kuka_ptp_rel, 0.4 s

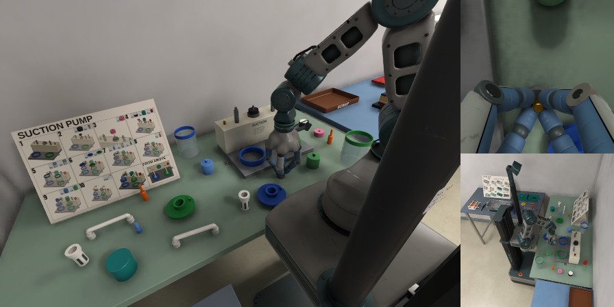R joints 78 -114 12 132 0 36 -100, 324 6 37, 0 0 -100, -72 70 0, 14, tips 0 -18 157, 15 0 158, 0 15 158, -13 0 159. Torso joints 587. Base. Camera -130 376 534, 75 -30 -59, -43 -90 -9

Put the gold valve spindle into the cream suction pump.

GRIP(0.0)
SET_thumb({thumb_x 0.0, thumb_y 4.8, thumb_z 0.1})
SET_index({index_x 0.2, index_y 0.0, index_z -1.2})
SET_middle({middle_x 0.0, middle_y -1.7, middle_z -1.2})
SET_ring({ring_x -0.5, ring_y 0.0, ring_z -1.0})
